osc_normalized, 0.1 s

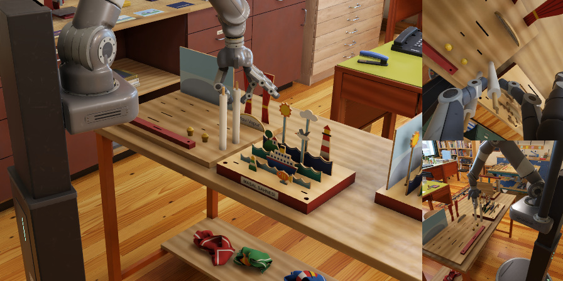R 572 95 185, 5 -2 -100, 88 -48 6, 20, tips 0 -22 176, 30 125 157, 0 21 178, -30 125 157. Base. Camera -412 -1423 917, 45 77 -44, 86 -50 0

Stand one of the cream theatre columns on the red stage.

[0.000, 0.000, 0.000, 0.000, 0.000, 0.000, 0.97, 0.000, 0.065, -0.043, 0.000, -0.013, 0.013, 0.000, -0.103, -0.075, 0.000, -0.013, 0.007, 0.000, 0.000, 0.000]
